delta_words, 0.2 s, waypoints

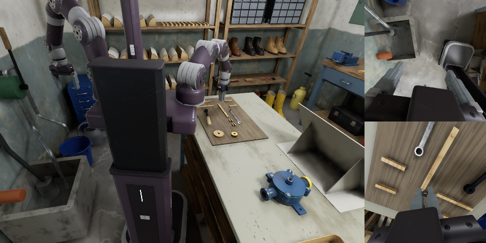R 293 636 1230, 1 100 1, -65 2 -76, 12. L -627 454 997, 0 100 0, 100 0 -8, 94. Base. Camera 716, 1 56 83, 100 -2 0

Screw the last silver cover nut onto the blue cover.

R right 30 up 20 near 120 tipnear 1 ccw 33 close 12 L right 1 up 1 near 1 tipaway 0 B500500500
